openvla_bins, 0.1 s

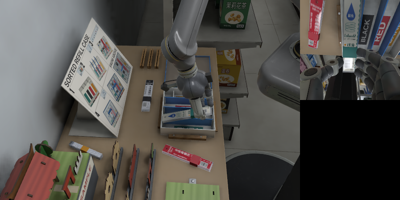R 181 30 1036, 35 67 66, 9 -72 69, 28, tips 0 -28 175, 30 23 178, 0 23 178, -30 23 178. Base. Camera 894, -4 -70 -71

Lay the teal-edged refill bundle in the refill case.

129 130 131 128 130 126 23 128 128 128 128 128 128 128 128 128 128 128 128 128 128 128
